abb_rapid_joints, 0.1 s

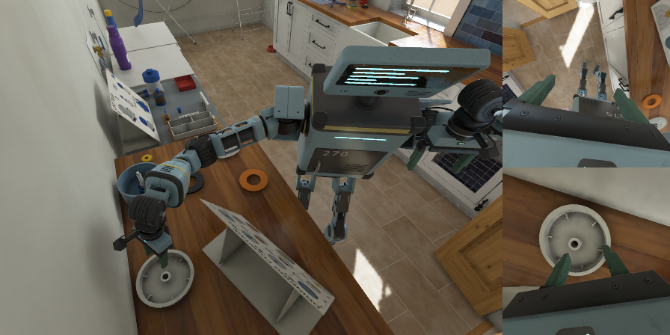R joints 89 64 -51 63 -112 93 -157, 539 -627 101, 19 -10 -98, -51 -86 -1, 60. L joints 149 38 -83 113 132 -104 83, 320 147 345, 0 0 -100, 0 -100 0, 110. Torso joints 460. Base. Camera 845 -301 868, -67 -7 -73, -9 100 -1
T_ROB_R: MoveAbsJ [89.3,64.4,-50.6,62.7,-112.1,92.6,-156.9], vmax, fine, tool0;
T_ROB_R: g_MoveTo 60.0;
T_ROB_L: MoveAbsJ [148.6,38.2,-82.6,113.3,131.7,-104.4,82.8], vmax, fine, tool0;
T_ROB_L: g_MoveTo 110.0;
Set_torso [460.4];
Set_base [0.0,0.0,0.0];

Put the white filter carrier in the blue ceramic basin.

T_ROB_R: MoveAbsJ [89.1,60.8,-51.5,59.2,-113.3,90.0,-158.4], vmax, fine, tool0;
T_ROB_L: MoveAbsJ [148.6,38.2,-82.6,113.4,131.8,-104.4,82.9], vmax, fine, tool0;
Set_base [-0.2,-0.1,0.0];
